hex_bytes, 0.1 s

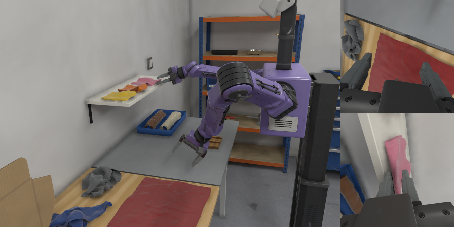R -71 361 1692, -92 31 23, -30 -95 8, 20. L 44 584 1144, -53 80 29, 80 58 -16, 94. Base. Camera 732, -1 32 95, 100 3 0

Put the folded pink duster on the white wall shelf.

7FF7E9776800800800C8B800800800800800800000800800800
